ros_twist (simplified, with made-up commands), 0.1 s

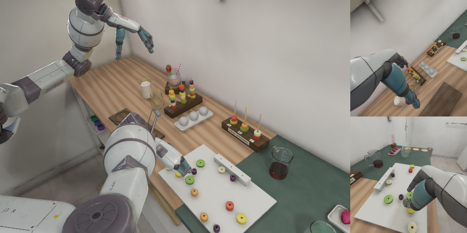R 738 -129 74, 46 12 -88, 25 -97 0, 15, tips 21 33 154, 23 83 155, 9 54 93. L 689 274 398, 0 0 -100, -100 0 0, 119, tips 22 14 152, 30 -130 154, 6 -130 154. Base. Camera 584 -700 756, 19 78 -60, 94 -32 -11

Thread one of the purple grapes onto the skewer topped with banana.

right_twist: {linear: {x: 0.070, y: -0.005, z: -0.050}, angular: {x: 0.00, y: 0.00, z: 0.00}}
right_gripper: {position: 0.015}
right_thumb: {thumb_x: 0.000, thumb_y: 0.000, thumb_z: 0.000}
right_index: {index_x: 0.000, index_y: 0.000, index_z: 0.000}
right_middle: {middle_x: 0.000, middle_y: 0.000, middle_z: 0.000}
left_twist: {linear: {x: 0.000, y: 0.000, z: 0.000}, angular: {x: 0.00, y: 0.00, z: 0.00}}
left_gripper: {position: 0.119}
left_thumb: {thumb_x: 0.000, thumb_y: 0.000, thumb_z: 0.000}
left_index: {index_x: 0.000, index_y: 0.000, index_z: 0.000}
left_middle: {middle_x: 0.000, middle_y: 0.000, middle_z: 0.000}
cmd_vel: {linear: {x: 0.000, y: 0.000}, angular: {z: 0.00}}
